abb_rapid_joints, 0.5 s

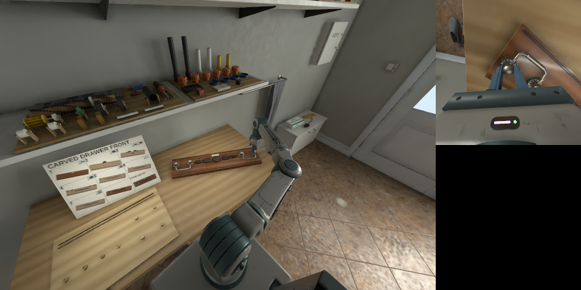R joints 93 95 97 63 -98 94 137, 362 -589 59, 0 0 -100, -21 98 0, 23. Torso joints 586. Base. Camera -14 93 765, 55 -50 -67, -67 -74 0
MoveAbsJ [92.8,95.3,96.8,62.9,-97.5,93.5,137.5], vmax, fine, tool0;
g_MoveTo 23.0;
Set_torso [586.3];
Set_base [0.0,0.0,0.0];

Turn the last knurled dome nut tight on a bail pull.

MoveAbsJ [92.9,96.0,97.9,63.3,-98.6,94.3,165.9], vmax, fine, tool0;
g_MoveTo 9.9;
